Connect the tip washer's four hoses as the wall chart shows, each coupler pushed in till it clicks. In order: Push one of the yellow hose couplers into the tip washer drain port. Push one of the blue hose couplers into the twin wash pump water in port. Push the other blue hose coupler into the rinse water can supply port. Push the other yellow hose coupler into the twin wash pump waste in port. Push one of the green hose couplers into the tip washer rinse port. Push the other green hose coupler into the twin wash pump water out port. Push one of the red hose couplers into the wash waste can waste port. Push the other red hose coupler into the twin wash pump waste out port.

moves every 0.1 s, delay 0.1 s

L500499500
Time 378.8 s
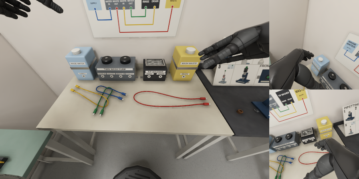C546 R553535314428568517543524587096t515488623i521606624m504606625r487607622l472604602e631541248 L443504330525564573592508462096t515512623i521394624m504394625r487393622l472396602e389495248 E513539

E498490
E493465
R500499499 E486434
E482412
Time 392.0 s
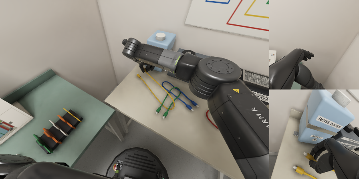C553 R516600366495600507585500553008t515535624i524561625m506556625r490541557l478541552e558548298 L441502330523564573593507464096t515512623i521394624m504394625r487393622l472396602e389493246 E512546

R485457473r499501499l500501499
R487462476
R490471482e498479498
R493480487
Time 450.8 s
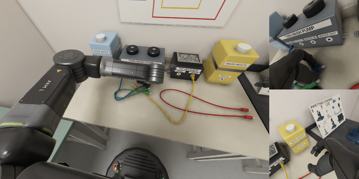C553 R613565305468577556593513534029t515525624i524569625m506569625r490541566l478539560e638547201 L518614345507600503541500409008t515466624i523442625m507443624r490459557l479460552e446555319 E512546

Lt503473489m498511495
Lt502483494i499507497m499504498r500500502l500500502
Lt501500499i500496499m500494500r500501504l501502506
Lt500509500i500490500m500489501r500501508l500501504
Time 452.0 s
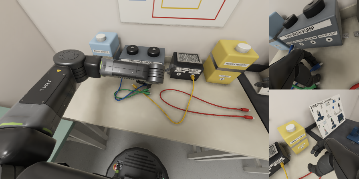C553 R613565305468577556593513534029t515525624i524569625m506569625r490541566l478539560e638547201 L518614345507600504541501409029t515475624i523431625m506430625r490460566l479461559e446555319 E512546

L496503499m499497501
Lt500492498i500504499m500502500r500500499l500500499
L497504499t501484496i499508498m500506498r500500497l500500497
Lt502477493i499511497m500511497
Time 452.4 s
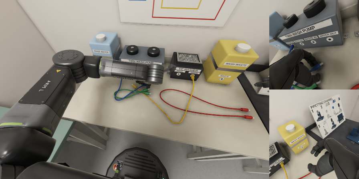C553 R613565305468577556593513534029t515525624i524569625m506569625r490541566l478539560e638547201 L517615346507600504541501409020t516468623i523435624m506431624r490460565l479461558e445556319 E512546

Lt502479492i499511497m499511497r500500497l501500497
Lt502483494i499511497m499509498r500500497l501499498
Lt502484494l501499498
Lt502483493i498513497m500507498r500500497l500500498
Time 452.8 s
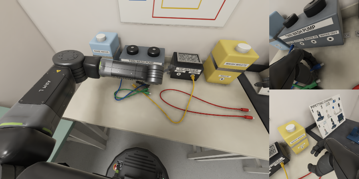C553 R613565305468577556593513534029t515525624i524569625m506569625r490541566l478539560e638547201 L517615346507600504541501409008t515461622i524436624m506439623r490460561l479460555e445556319 E512546

Lt502482493m500507498l500500498
Lt503481492i498514496m500508497r500499497l500500498
hold
Lt503480492i498515496m500509497r500499498l500499498
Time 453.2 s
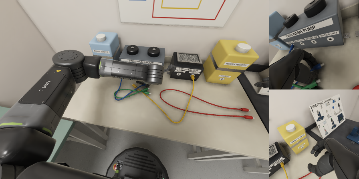C553 R613565305468577556593513534029t515525624i524569625m506569625r490541566l478539560e638547201 L517615346507600504541501409008t516461622i523437625m506440623r490459558l479460552e445556319 E512546

hold
L499495498499501500500r500499498
L498483497t502478491i498516495m499509496l500499499
L493469492499507500500r499499499
L485459486499515499500t501485495i499512496m500506498r499499499e470476498
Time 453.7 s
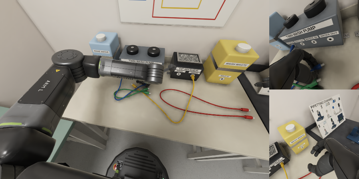C553 R613565305468577556593513534029t515525624i524569625m506569625r490541566l478539560e638547201 L517611345507600503540500408008t515462623i523438626m506440624r490458556l478458551e443553319 E512546

L479456479499523498500r500498499e456473495
L476454477499526497500t502484494i498512496m500507497e451474491
L476454475499527498500t503480492i498514495m499509496r500499500e450478488
L476453476499526498500t503477491i497515495m499510496e451479484
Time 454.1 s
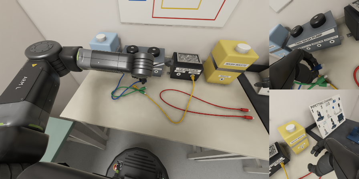C553 R613565305468577556593513534029t515525624i524569625m506569625r490541566l478539560e639547201 L509595337510599500511499401008t515463623i524438626m506440624r490457555l478458550e425543316 E512546

L476453475499527498500t503476489i497516494m499511495e452481480
L475453475499527498500e451482476
L475453475499527498500t503476489
L475454476499526497500
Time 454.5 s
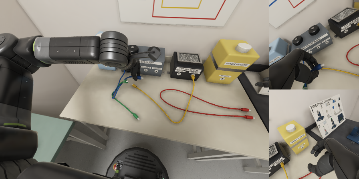C553 R613565305468576556593513534029t515525624i524569625m506569625r490541566l478539560e639547201 L501577327512599495476498403008t515462623i523438626m505440624r490457556l478458550e407537307 E512546

L471462482497520497500
L466474491495511497500
L466490503491498496500
L471504511488487496500
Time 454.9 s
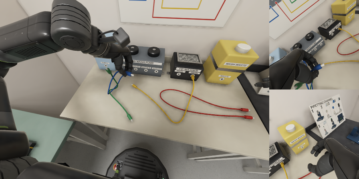C553 R613565305468576556593513534029t515525624i524569625m506569625r490541566l478539560e639547201 L490564321514598489455496411008t515462623i523438626m505440624r490457556l478458550e393537297 E512546

L475514516485480496500
L478518517485478497500
L478519518485477497500t503480492i498514495m500509496
L479519517486477497500t502484494i499512496m500507497
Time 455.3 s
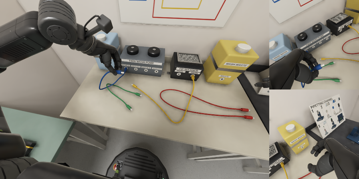C553 R613565305468577556593513534029t515525624i524569625m506569625r490541566l478539560e639547201 L481569327524594475478481404008t515462623i523438626m505440624r490457556l478458550e389541293 E512546

L478519517486477496500e492507492
L479519516486478496500t502483494e492505492
L479519516486478496500
L479519516486477496500
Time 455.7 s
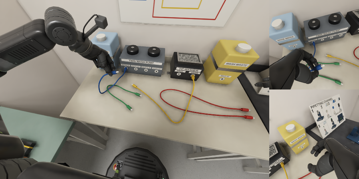C553 R613565305468577556593513534029t515525624i524569625m506569625r490541566l478539560e639547201 L473576333538587467505463407008t514463624i525439625m506440624r490457556l478458550e386543290 E512546

L478519516486477496500
L478519516486478496500
L478519516485478496500
L478520516485478497500
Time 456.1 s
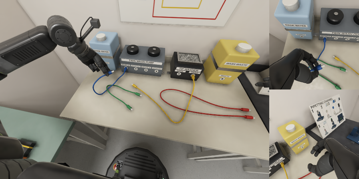C553 R613565305468577556593513534029t515525624i524569625m506569625r490541566l478539560e639547201 L466583339553577465528445421008t514463624i525439625m506440624r490457556l478458550e384546288 E512546

L479519515486478497500
L479519515486478497500
L479519514486478496500
L479519515486478496500
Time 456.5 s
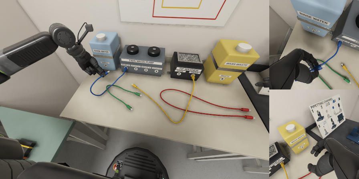C553 R613565305469577556593513534029t515525624i524569625m506569625r490541566l478539560e639547201 L458590345566568468545430445008t514463624i525439625m506440624r490457556l478458550e384548288 E512546

L479519514486478496500t503481493i497512496m500508497
L479519514486477496500e501502501
L481519515486478496500t503479491i497514495m500509496
L483517517486478497500t503476489i498516494m500510495
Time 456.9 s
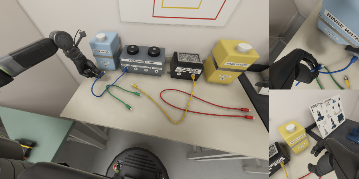C553 R613565305469577556593513534029t515525624i524569625m506569625r490541566l478539560e639547201 L451598351578559478553419474008t515463624i524439626m506441624r490457556l478458550e384550288 E512546

L487518522488483497500t503474488i498517494m499511495
L491517527493488498500m499511495
L497514528497494499500
L501509525
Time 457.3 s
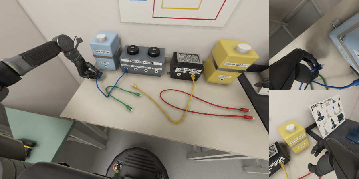C553 R613565305469577556593513534029t515525624i524569625m506569625r490541566l478539560e639547201 L446605360584553487553415497008t515463624i525439626m506441625r490457556l478458550e389553293 E512546

L503504516t503475489
L502501507t502482493i497512496m500508497
hold
hold
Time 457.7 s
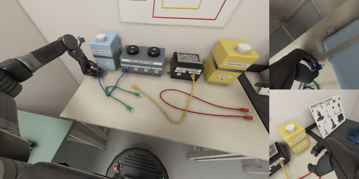C553 R613565305469577556593513534029t515525624i524569625m506569625r490541566l478539560e639547201 L447607366584553488553415498008t515463624i525439626m506440625r490457556l478458550e392554297 E512546

L501498503500499500500
L502497507499497501500
L504496510499495501500
L504496511499494501500
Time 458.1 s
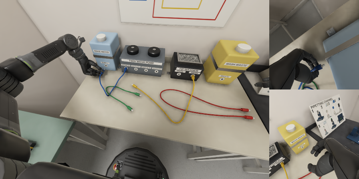C553 R613565305469577556593513534029t515525624i524569625m506569625r490541566l478539560e639547201 L448606368584553489554416499008t515463624i525439626m507440625r490457556l478458550e394554298 E512546

L503497510
L503497509500498500500
L502498508
L502499508
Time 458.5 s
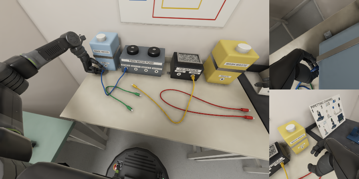C553 R613565305469577556593513534029t515525624i524569625m506569625r490541566l478539560e639547201 L449606372584554493554416503008t515463624i525439626m507440625r490457556l478458550e397554301 E512546

L501499507
L501499506
L501499505
L501499505
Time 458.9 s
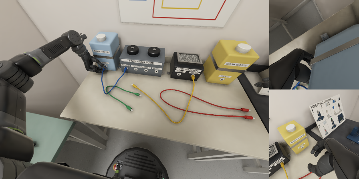C553 R613565305469577556593513534029t515525624i524569625m506569625r490541566l478539560e639547201 L449606375584554493554416503008t514463624i525439626m507440625r490457556l478458550e400554303 E512546

Lt504479491i497514495m499510495
L501498503t504476490i497515494m499511494
Lt505474489i497516494m499513494
hold
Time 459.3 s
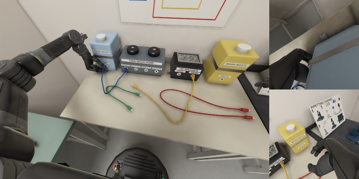C553 R613565305469577556593513534029t515525624i524569625m506569625r490541566l478539560e639547201 L450606376584554493554416503008t513462623i524440626m506440625r490457556l478458550e401554304 E512546

hold
hold
L502497503t506472487i496517493m500514493
L503497505t506470486i496519493m500515493
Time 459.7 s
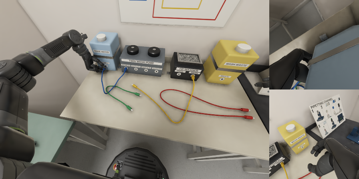C553 R613565305469577556593513534029t515525624i524569625m506569625r490541566l478539560e639547201 L450606376584554493554416503007t512462623i525440626m506440625r490457556l478458550e401554304 E512546

L504496507t507470485m499515492
L504496507
L505495508
L505495509
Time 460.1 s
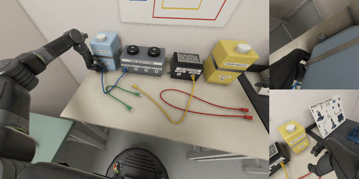C553 R613565305469577556593513534029t515525624i524569625m506569625r490541566l478539560e639547201 L450606377584554492555416504007t511461623i526439626m505439625r490457556l478458550e403554306 E512546

L506494510
L507494512
L507493513
L508493514
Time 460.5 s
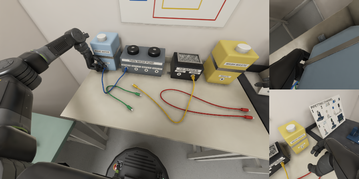C553 R613565305469576556593513534029t515525624i524569625m506569625r490541566l478539560e639547201 L451605379584554492555416504007t511460622i526438627m505438625r490457556l478458550e406554307 E512546

L507493511
hold
hold
L503496505
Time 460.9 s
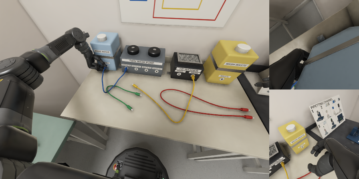C553 R614565305469576556593513534029t515525624i524569625m506569625r490541566l478539560e640547202 L451605379584554492555416505007t510460622i526438627m504438625r490457556l478458550e406554308 E512546

L500499500e491496494
L499500497
L498501496
L499501496
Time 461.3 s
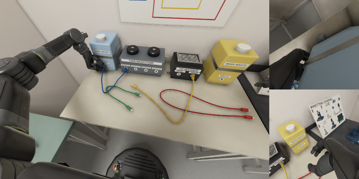C553 R613565305469577556593513534029t515525624i524569625m506569625r490541566l478539560e639547201 L450605377584554493554416503007t512461623i527438627m505439625r490457556l478458550e402553305 E512546

hold
hold
hold
L499499499500500500500 B500500500
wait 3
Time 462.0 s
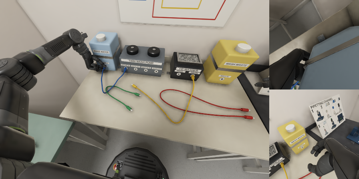C553 R613565305469577556593513534029t515525624i524569625m506569625r490541566l478539560e639547201 L450605377584554494554416503007t512461623i527439627m505439625r490457556l478458550e402553304 E512546

R489502506502500496500 Lt506473487i494519492m500516493l500500501
R477507514504499492500 L498498498t504486494i495511495m500508496r500502503l501502502
R462513524506498488500 L489494494t503505500i498500498m501498499r500502507l501501504
R454516529507498485500 L479488488503501501500t502514502i498493499m500493500r500502506l501502507
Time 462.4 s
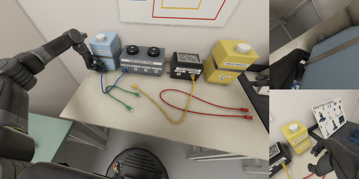C553 R606568310475577559593503536029t515525624i524569625m506569625r490541566l478539560e640546209 L449605377584554493554416503009t514463623i525438626m506439625r490458559l479459553e401553304 E512546

R447517531506498484500 L473481478511502505500t501514501m500491500l500501506
R443518531505497484500e489499589 L476477470519503508500t500511501i499493500m500494500r500500502l500501504
R442518532502496485500e478499592 L483471464525505511500t500504500i499498500m500498500r500500502
R443519532500495486500e468500588 L488466462527506513500r500500502l500500501
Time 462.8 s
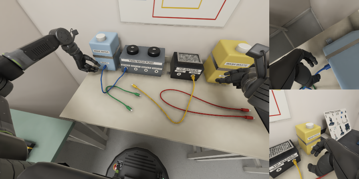C553 R587575322488577563590482539029t515525624i524569625m506569625r490541566l478539560e636545241 L440597367578562503561423484030t515476624i524431625m506431625r490459563l478461559e385549289 E512546

R441519531498495487500e459499584 L491460462528507514500t500499500r500500502
R439520529496494488500e450487578 L492460463528508515500
R437518527493493490500e442468569 L492458465527509516500r500501501
R437517524491493491500e436458559 L492459466526509517500r500501501
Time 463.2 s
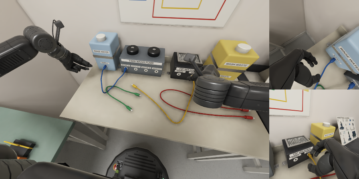C553 R564583334496581558583470547029t515525624i524569625m506569625r490541566l478539560e618540271 L436583354566572521572448453029t515475624i523431625m506431625r490459565l478461559e374546270 E512546

R437516518489493493500e432457548 L493459468524508517500
R436516512487492494500e435474539 L494463470522508516500
R434514506484491496500 L496467474517506513500
R434514501482490498500 L496474479512504509500
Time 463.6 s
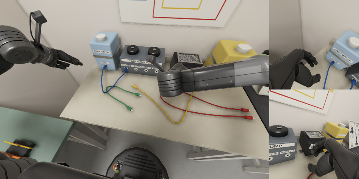C553 R539590339499590544575472560029t515525624i524569625m506569625r490541566l478539560e594529288 L433569344553576537574481435029t515475624i523431625m506431625r490460566l478461559e370546257 E512546

R434515499480490501500 L498484487506502505500
R437517499479490502500 L500492494
R445520501480490504500 L501498498
R456522503484492504500e472523510
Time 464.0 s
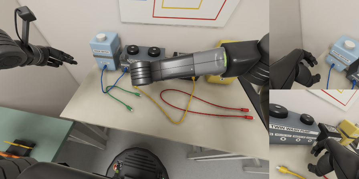C553 R515597338493598518567491574029t515525624i524569625m506569625r490541566l478539560e576533294 L432565341550577541573488433029t515475624i523431625m506431625r490460566l478461559e369547254 E512546

R472520503490495503500e480523507
R482517502
R492509501
hold
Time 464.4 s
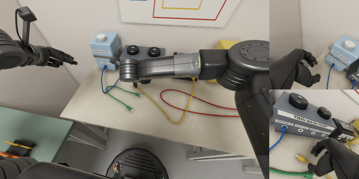C553 R506605339490599508563500577029t515525624i524569625m506569625r490541566l478539560e570540297 L432566341550577540573487433029t515475624i523431625m506431625r490460566l478461559e369547254 E512546

R500499499
R501499499
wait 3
R502498498 L503498499
hold
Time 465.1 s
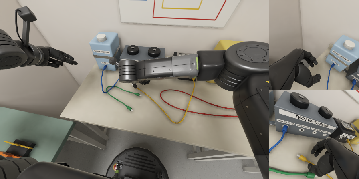C553 R506605339490599509563500577029t515525624i524569625m506569625r490541566l478539560e570540297 L432566341550577540573487433029t515475624i523431625m506431625r490460566l478461559e369547254 E512546

R502498498
hold
hold
R498503502499500499500
R495508505498501498500e490513502
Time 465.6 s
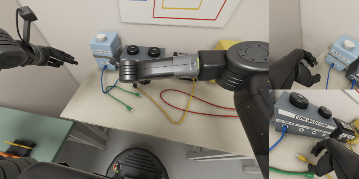C553 R506604339490599509564500577029t515525624i524569625m506569625r490541566l478539560e570540297 L432565341550577540573487433029t515475624i523431625m506431625r490460566l478461559e369547255 E512546

R493514506498501497500e486523503
R494518506498501497500e486528503
R496518504498501498500e490525501
R498516502e494521500
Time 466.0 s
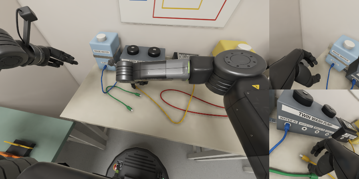C553 R504610341494600505564500577029t515525624i524569625m506569625r490541566l478539560e565549297 L432565341550577540573487433029t515475624i523431625m506431625r490460566l478461559e369547255 E512546

R499511500e497516499
R499509499e498514499
Re499509499
hold
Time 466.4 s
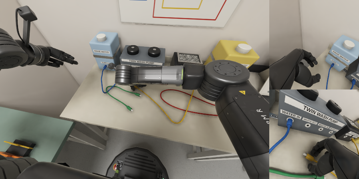C553 R503615342494600505565500576029t515525624i524569625m506568624r490541566l478539560e565554297 L432565341550577540573487433029t515475624i523431625m506431625r490460566l478461559e369547255 E512546

Rm500501501
Rt500503500i500498500m500499501
Rt500505500i500496500m500497501
Ri500496500m500496501
